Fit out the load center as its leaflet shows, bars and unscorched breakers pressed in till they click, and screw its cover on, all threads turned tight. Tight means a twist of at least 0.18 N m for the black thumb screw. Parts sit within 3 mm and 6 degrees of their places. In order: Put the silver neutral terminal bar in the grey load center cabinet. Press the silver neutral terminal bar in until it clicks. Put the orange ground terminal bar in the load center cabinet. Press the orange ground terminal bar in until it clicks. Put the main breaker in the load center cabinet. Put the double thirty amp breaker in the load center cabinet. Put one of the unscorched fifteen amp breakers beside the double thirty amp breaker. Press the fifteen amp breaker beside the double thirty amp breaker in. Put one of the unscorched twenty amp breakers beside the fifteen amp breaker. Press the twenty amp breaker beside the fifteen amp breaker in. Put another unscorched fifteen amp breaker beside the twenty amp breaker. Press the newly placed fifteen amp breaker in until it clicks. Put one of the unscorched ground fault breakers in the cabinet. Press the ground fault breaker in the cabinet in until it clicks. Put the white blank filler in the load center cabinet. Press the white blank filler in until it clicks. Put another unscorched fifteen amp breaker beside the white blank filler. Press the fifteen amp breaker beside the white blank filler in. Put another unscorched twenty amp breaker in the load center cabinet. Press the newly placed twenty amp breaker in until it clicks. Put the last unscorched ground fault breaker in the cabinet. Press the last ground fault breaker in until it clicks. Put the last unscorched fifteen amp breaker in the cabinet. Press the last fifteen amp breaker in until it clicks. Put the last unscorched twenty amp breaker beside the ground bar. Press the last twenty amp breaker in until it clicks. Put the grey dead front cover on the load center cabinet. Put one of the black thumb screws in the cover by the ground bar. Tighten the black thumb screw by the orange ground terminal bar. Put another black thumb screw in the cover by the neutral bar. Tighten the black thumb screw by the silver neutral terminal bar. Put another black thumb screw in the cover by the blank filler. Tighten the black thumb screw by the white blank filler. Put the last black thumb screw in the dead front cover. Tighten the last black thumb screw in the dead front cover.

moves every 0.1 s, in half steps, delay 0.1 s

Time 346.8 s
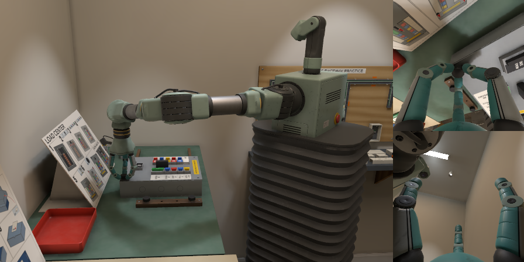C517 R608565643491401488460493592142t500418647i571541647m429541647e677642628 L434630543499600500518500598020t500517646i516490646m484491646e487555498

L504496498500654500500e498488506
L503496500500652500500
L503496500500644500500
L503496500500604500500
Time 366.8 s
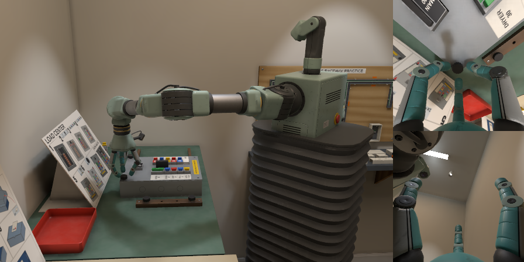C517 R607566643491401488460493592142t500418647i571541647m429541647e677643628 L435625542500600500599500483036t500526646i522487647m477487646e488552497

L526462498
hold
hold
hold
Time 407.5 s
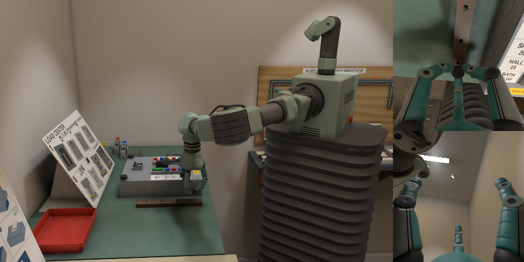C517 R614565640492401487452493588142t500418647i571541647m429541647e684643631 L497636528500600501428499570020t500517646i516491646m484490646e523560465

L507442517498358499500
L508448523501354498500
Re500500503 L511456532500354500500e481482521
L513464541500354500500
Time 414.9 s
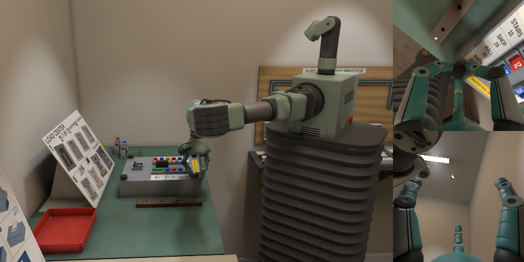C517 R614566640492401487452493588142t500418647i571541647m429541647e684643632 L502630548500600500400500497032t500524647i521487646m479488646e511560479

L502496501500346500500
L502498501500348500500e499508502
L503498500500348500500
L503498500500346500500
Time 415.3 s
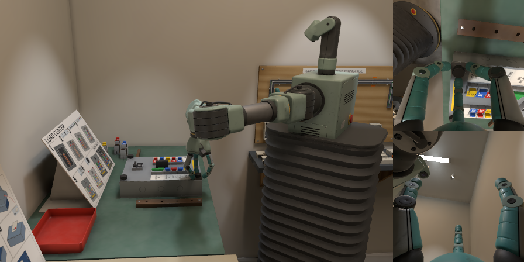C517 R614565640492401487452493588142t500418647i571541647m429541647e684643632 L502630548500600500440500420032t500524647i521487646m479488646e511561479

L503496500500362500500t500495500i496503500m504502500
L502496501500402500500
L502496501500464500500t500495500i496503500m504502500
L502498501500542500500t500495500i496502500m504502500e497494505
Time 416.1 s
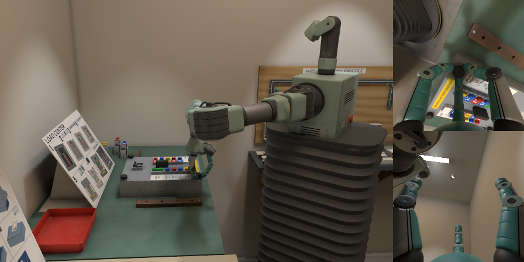C517 R614566640492401487452493588142t500418647i571541647m429541647e684643632 L502631548500600500435500424020t500519646i515490646m484492646e511561479

L503496500499654502500i483512489m519509489
L503494500499654502500
L503494500500654500500
L502494501500654500500i483513489
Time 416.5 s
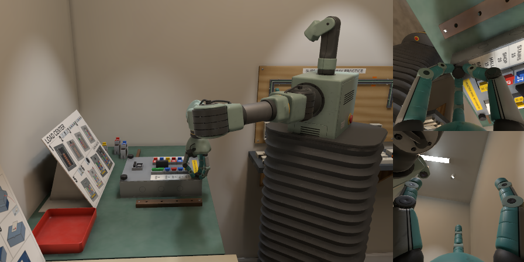C517 R614566640492401487452493588142t500418647i571541647m429541647e684643632 L502631548500600500400500503019t500518646i515490646m484492646e511560479

Re499500502 L503494500500654500500e498486503
L503494500500654500500
L503494500500654500500
L502494501500654500500
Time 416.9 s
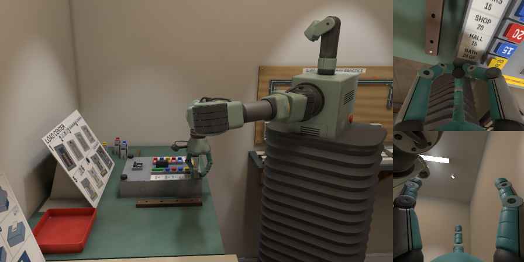C517 R614565640492401487452493588142t500418647i571541647m429541647e684643632 L502631548500600500440500580019t500518646i515491646m485492646e511558479

L502494501500654500500
L502494501502654501500e499486504
L503494500502654501500
L504494501502654501500i484514489m519509489
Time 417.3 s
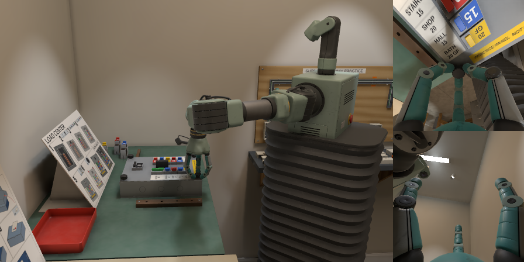C517 R614565640492401487452493588142t500418647i571541647m429541647e684643632 L502631548500600500514500599019t500518646i515491646m484492646e511557480

L503494502499652502500
L503494502499652502500e497484505
L502494501499654502500
L502494501500654500500
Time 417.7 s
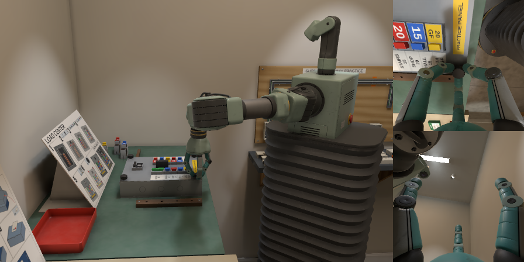C517 R614565640492401487452492588142t500418647i571541647m429541647e684643632 L502631548500600500586500551019t500518646i515491646m485491646e510555480

L503494502500654500500
L503494502500654500500e497484508
L504494501499638502500t500491496i490509494m512505494
L504494501499598502500t500498499i498502499m502501499
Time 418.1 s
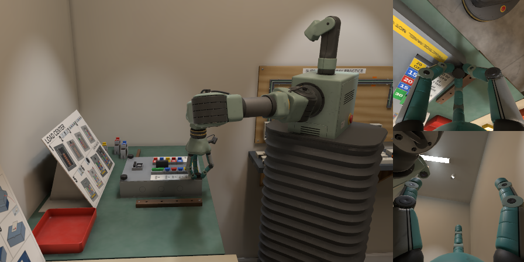C517 R614566640492401487452493588142t500418647i571541647m429541647e684643632 L502631548500600500594500465019t500518646i515491646m485491646e510553480

L504494501500536500500t500501500i501499500m499499500
L504494501500458500500t500502500i502499500m498499500
L503496500500396500500t500503500i503499500m498498500
L503496500500362500500t500503500i503499500
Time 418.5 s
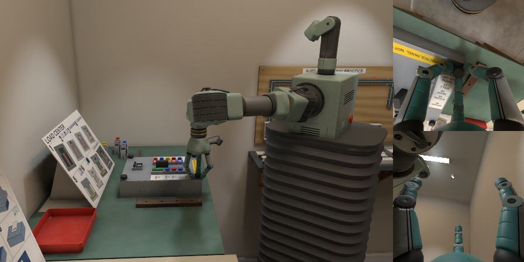C517 R614565640492401487452493588142t500418647i571541647m429541647e684643632 L502630548500600500592500461025t500521646i518490646m482489646e510552481

L503498500500350500500e499510502
L503498500500348500500i502499500m499499500
L502498501500346500500t500501500m498499500
L503498500500346500500t500501500
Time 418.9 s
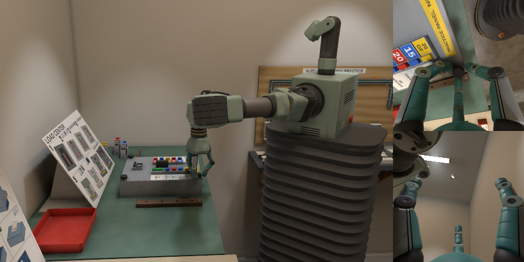C517 R614566640492401487452493588142t500418647i571541647m429541647e684643632 L502630548500600500589500546030t500523646i520488646m480488646e510554480

L503496500502346501500t500501500i501499500
L503496500502346501500e502508497
L503498500502346501500
L503498500500346500500
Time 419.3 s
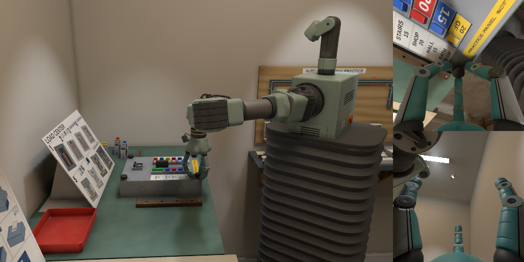C517 R614566640492401487452493588142t500418647i571541647m429541647e684643632 L502630548500600500519500598032t500524646i521488646m479488646e511556480

L502496501500348500500
L502496501500348500500
L502498501500346500500e499504502
L503498500500346500500
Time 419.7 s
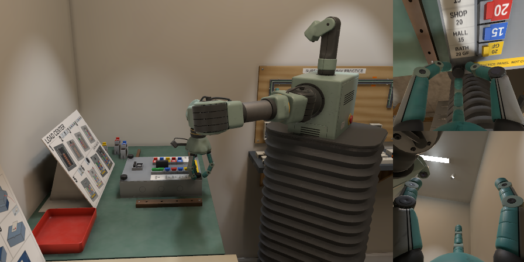C517 R614565640492401487452492588142t500418647i571541647m429541647e684643632 L502630548500600500435500576032t500524646i521488646m479488646e511558479

L503498500500346500500
L504496501500346500500
L504496501502346501500
L504496501502346501500
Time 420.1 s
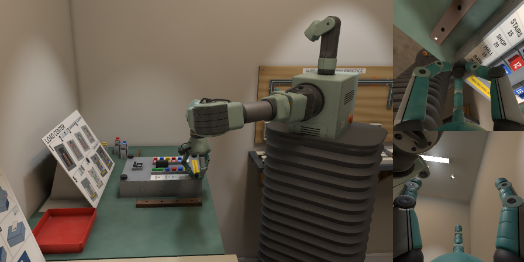C517 R614566640492401487452493588142t500418647i571541647m429541647e684643632 L502630548500600500400500508032t500524646i521488646m479488646e511559479

L503498500500348500500
L502498501500348500500e498508503
L502498501500346500500
L502496501500346500500
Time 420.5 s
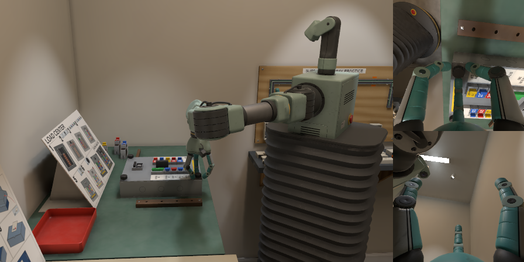C517 R614566640492401487452493588142t500418647i571541647m429541647e684643632 L502631548500600500440500420032t500524646i521488646m479488646e511561479

L502496501500362500500t500496500i496502500m504502500
L503496500500404500500
L503498500500446500500t500496500i496503500m504502500
Lt500496500i496503500m504503500
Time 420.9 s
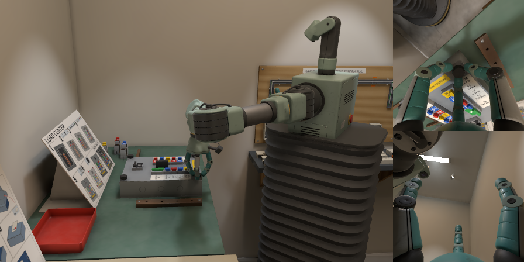C517 R614565640492401487452493588142t500418647i571541647m429541647e684643632 L502630548500600500497500400025t500520646i518489646m482490647e511563479

Lt500496500i496503500m504503500
Lt500497498i495503497m505503497
Lt500491495i487507493m513508493
Lt500485492i481511488m519511488
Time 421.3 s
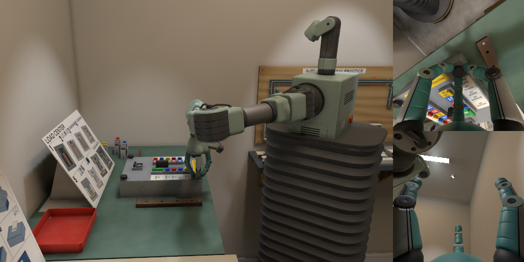C517 R614566640492401487452493588142t500418647i571541647m429541647e684643632 L502631548500600500502500400021t500519646i516491646m484491646e511563479

L503496500502502501500t500484492i479512487m521512487
L504496501502540501500t500476486i470517477m530518477e499492502
L504496501500588500500t500474484i468518474m532519474
L502494501500628500500
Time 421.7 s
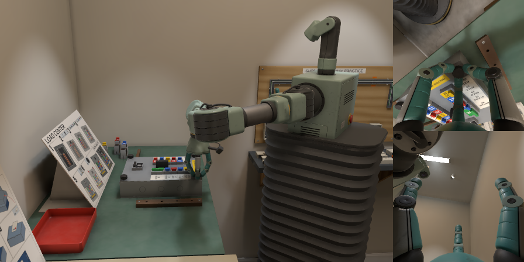C517 R614565640492401487452493588142t500418647i571541647m429541647e684643632 L502631548500600500491500400019t500517645i515491645m485491646e511563478

L502494501500646500500
L502494501499652502500i469519475m533518474
L502494501499654502500e495486504
L503494502499654502500
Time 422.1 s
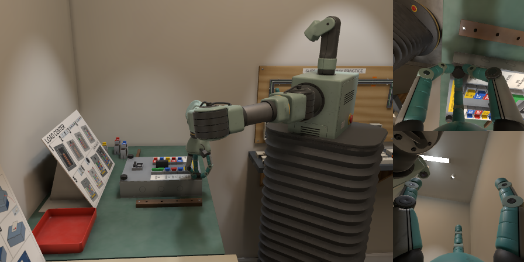C517 R614565640492401487452493588142t500418647i571541647m429541647e684643632 L502631547500600500414500449018t500517645i514491645m485491646e511561479

L503494502500654500500
L503494502500654500500
L503494502500654500500
Re497502500 L504494501499654502500e498486503
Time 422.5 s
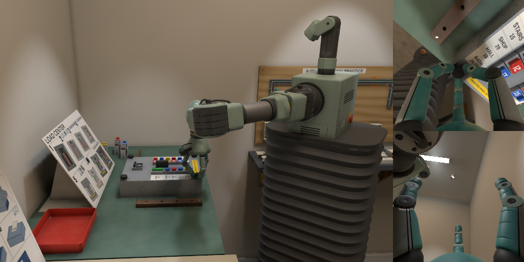C517 R614565640492401487452493588142t500418647i571541647m429541647e685643632 L502631548500600500407500536018t500517645i515491645m485491646e511559479

L504494501499654502500
L504494501500654500500
L504494501500654500500
L503494500500654500500
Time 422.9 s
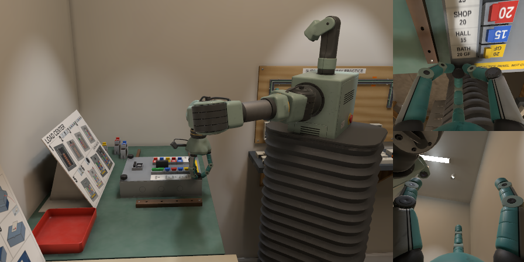C517 R614566640492401487452493588142t500418647i571541647m429541647e685643632 L502631548500600500459500591018t500517645i515491645m485491646e511558480

L504494501500654500500e499486502
L504494501500654500500
L504494501500654500500
L503494500500654500500
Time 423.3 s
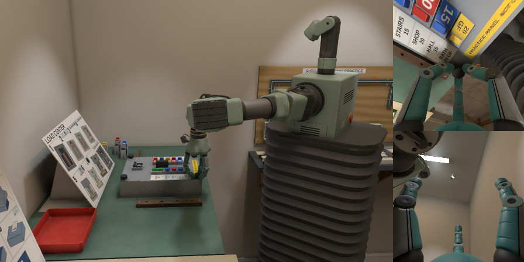C517 R614565640492401487452492588142t500418647i571541647m429541647e685642632 L502631548500600500546500589018t500517645i515491645m485491646e510556480

L503494500500652500500e498486506
L503494500500652500500
L503494500502654501500
L503492500502654501500
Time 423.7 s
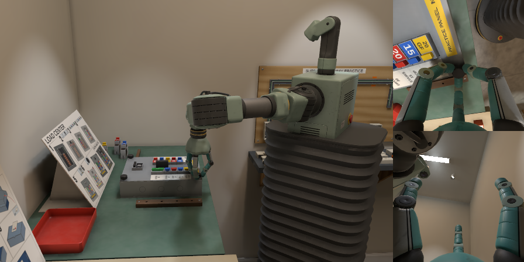C517 R614566640492401487452493588142t500418647i571541647m429541647e685643632 L502631548500600500598500520018t500517645i515491645m485491646e510554480

L503494500500652500500t500478488i473517480m529516479e497482508
L502494501499618502500t500490496i487508493m513507493
L502492501499572502500t500501500i500499500m499500500
L503494500500494500500t500502500i501499500m499499500
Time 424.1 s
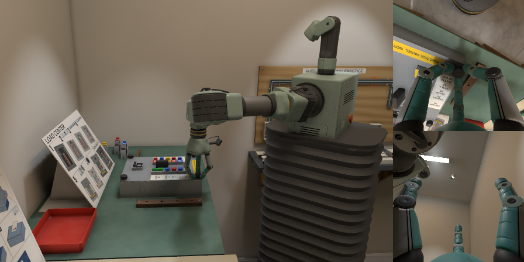C517 R614565640492401487452492588142t500418647i571541647m429541647e684643632 L502631548500600500580500441021t500519646i515491646m484491646e510551481

L503494500500424500500t500502500i502499500m498498500
L503496500500376500500t500502499i502499499
L503498500500354500500
L503498500500348500500m499500500
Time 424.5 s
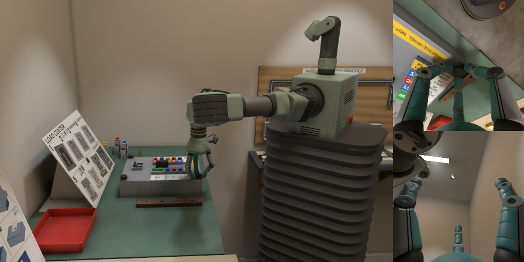C517 R614566640492401487452493588142t500418647i571541647m429541647e684643632 L502630548500600500600500492026t500521645i518489645m482489646e510553480

L503498500500346500500t500501501i502499501m498499500e500508500
L503496502500346500500t500501501i502499501m498499500
L503496502502348501500t500502501i502499501m498499500
L504496501502348501500
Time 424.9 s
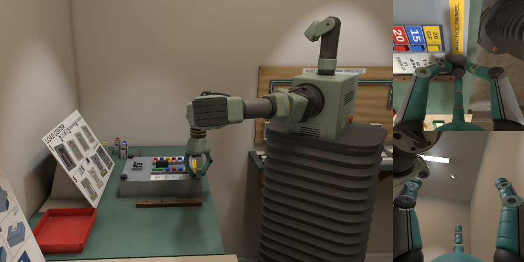C517 R614566640492401487452493588142t500418647i571541647m429541647e684643632 L502630548500600500576500565029t500522646i519488646m480488646e510554480

L503498500500346500500i502499500
L503498500500346500500e499506502
L503498500500346500500i501500500
L502496501500346500500
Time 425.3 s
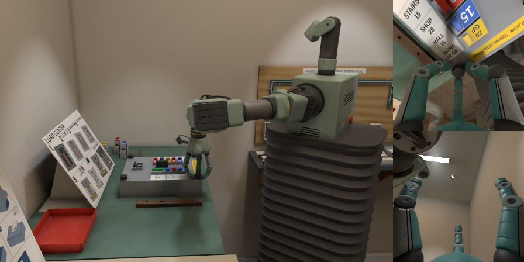C517 R614565640492401487452492588142t500418647i571541647m429541647e684643632 L502630548500600500486500599032t500524646i521488646m479488646e511557480

L502496501500346500500t500501500
L503498500500346500500
L503498500500348500500
L503498500500348500500
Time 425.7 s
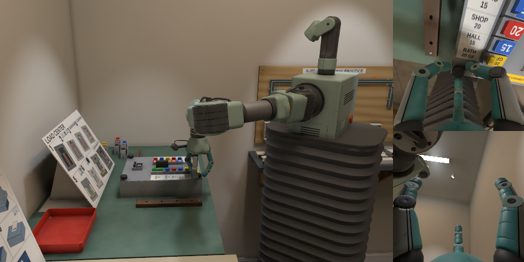C517 R614566640492401487452493588142t500418647i571541647m429541647e684643632 L502631548500600500414500551033t500525646i521488646m479488646e511559479

L503496500500346500500e498506499
L503496500500346500500
L503496502500346500500
L503498502500346500500
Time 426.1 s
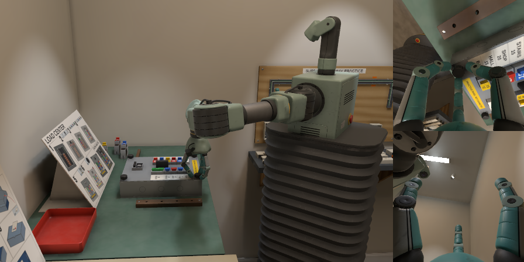C517 R614565640492401487452493588142t500418647i571541647m429541647e684643632 L502630548500600500407500464033t500525646i521488646m479488646e511560479

L502498501500346500500
L503498500500346500500e499504502
L503496500500350500500t500498500i499501500m502501500
L503496500500382500500t500491500i496502500m504502500
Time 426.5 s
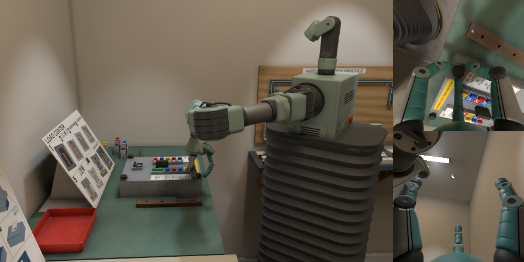C517 R614565640492401487452492588142t500418647i571541647m429541647e684643632 L502630548500600500470500405032t500524646i521488646m480488646e511562479

L503496500500430500500t500496500
L502498501500506500500t500496500i496502500m504502500
L503498502500576500500t500501500i496502500m504502500
L503498502500624500500i496502500m500501500
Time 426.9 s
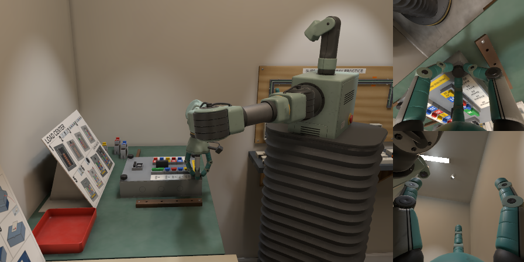C517 R614566640492401487452493588142t500418647i571541647m429541647e684643632 L502630548500600500482500402023t500520647i517490647m483490647e511562479

L504496501500646500500t500496498i496503498m504503498
L503496500499652502500t500483493i484511490m519510490
L503496500500654503500t500474485i473518479m530516478e496486502
L503496500502654501500t500471482i469521474m534518473
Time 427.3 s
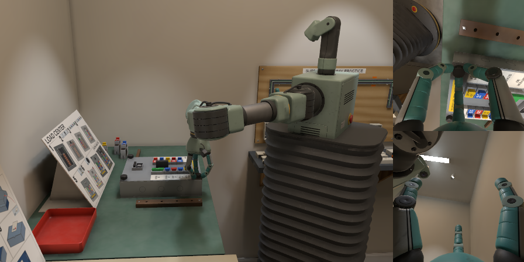C517 R614566640492401487452493588142t500418647i571541647m429541647e684643632 L502631548500600500414500450020t500518646i515490646m485492646e511561479

L503496500500654500500
L503494500500652500500t500473483
L503494500499652502500i471523475
L503494500499654502500
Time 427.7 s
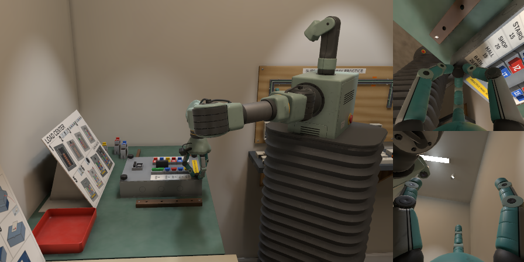C517 R614566640492401487452493588142t500418647i571541647m429541647e684643632 L502631548500600500407500536019t500517646i514489646m485492646e511559479

L503494500499654502500e499486504
L503494500500654500500
L502494501500654500500
L502494501500654500500
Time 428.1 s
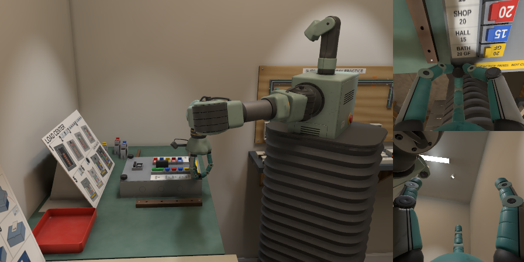C517 R614565640492401487452492588142t500418647i571541647m429541647e684643632 L503631548500600500459500591019t500518646i514489646m485492646e511558479

L502494501500654500500e498486503
L502494501502654501500i471524474
L502494501502652501500
L502494501500644500500
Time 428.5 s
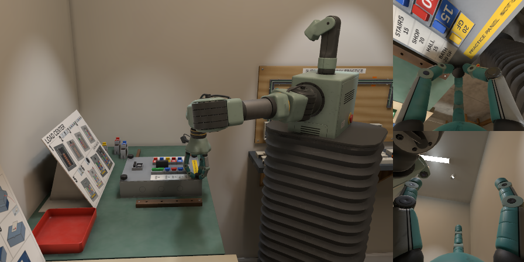C517 R614565640492401487452492588142t500418647i571541647m429541647e684642632 L503631547500600500546500589019t500518646i514490646m485492646e511556480

L502494501499632502500e497484508
L502494501499624502500
L503494502500618500500
L503494502500616500500
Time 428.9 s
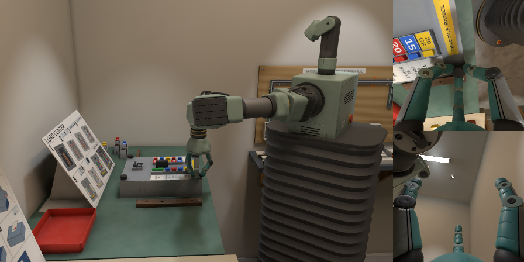C517 R614566640492401487452493588142t500418647i571541647m429541647e684643632 L502631547500600500597500523019t500518646i515490646m485492646e510553480

L503494502500616500500i472525474m533517474
L503494502500616500500
L503494502500618500500
L503494502500618500500e497484508
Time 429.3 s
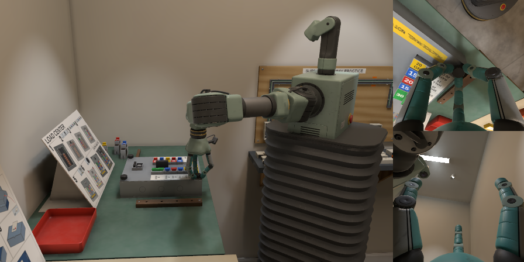C517 R614565640492401487452492588142t500418647i571541647m429541647e684643632 L502631547500600500594500465019t500518646i514490646m485492646e510553480

L504494501500616500500
L504494501499586502500i474527474m534515474
L504494501499550502500
Li476529475m536510474
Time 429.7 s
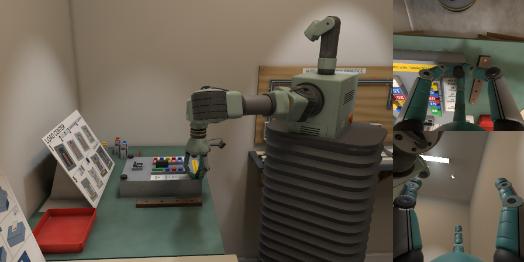C517 R614566641492401487452493588142t500418647i571541647m429541647e684643632 L502631548500600500558500419019t500518646i512488645m483496646e510551481

L503496500500500500500
Li477530475m537509474
hold
hold
